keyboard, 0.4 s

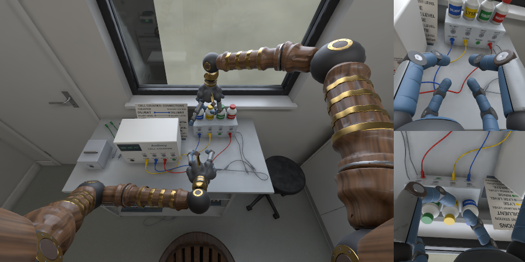R 64 617 658, 0 100 0, -77 0 64, 26, tips 0 -23 163, 146 0 157, 0 23 163, -143 0 160. L 28 712 413, 8 46 88, 59 -74 33, 57, tips 0 38 179, 38 0 179, 0 -38 179, -38 0 179. Base. Head 0 50. Camera 1744, 0 77 64, 100 0 0

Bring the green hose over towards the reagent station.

R> a1 L> x1 B 0 41 0.0
